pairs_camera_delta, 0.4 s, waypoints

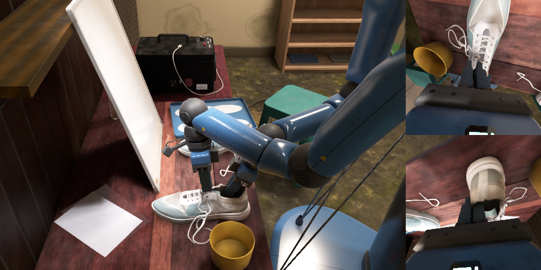R 81 163 1067, -43 70 57, -13 58 -80, 8. L 11 142 1003, 15 89 42, 3 -43 90, 10. Base. Camera 825, 1 -80 -60

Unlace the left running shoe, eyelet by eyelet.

R: position x=+1 y=+2 z=+3 rotation rx=+0.0 ry=+0.1 rz=-0.2 grip=-8 | L: position x=+23 y=-9 z=+30 rotation rx=-1.7 ry=+1.5 rz=-2.8 | base forward=+0 left=+0 turn_left=+0.0
